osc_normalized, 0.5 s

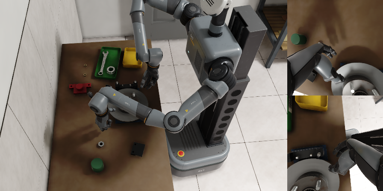R 374 -59 85, 56 42 -71, -57 -43 -70, 40, tips 17 18 124, 26 75 125, 6 75 124, -13 40 67. L 602 111 90, -58 -42 -70, -56 -42 71, 78, tips 17 1 123, 28 -94 125, 6 -95 124, -13 -40 67. Base. Camera 638 984 1426, -15 -58 -80, -97 23 1

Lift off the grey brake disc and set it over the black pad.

[-0.001, 0.002, -0.035, 0.000, 0.000, 0.000, 0.18, 0.000, 0.013, 0.000, 0.000, -0.010, 0.000, 0.000, 0.000, 0.000, 0.000, 0.000, 0.000, -0.005, -0.005, -0.044, -0.016, 0.006, -0.009, -0.60, 0.000, -0.015, 0.000, 0.000, 0.011, 0.000, 0.000, 0.010, -0.003, 0.000, 0.000, 0.000, 0.000, 0.000, 0.000]
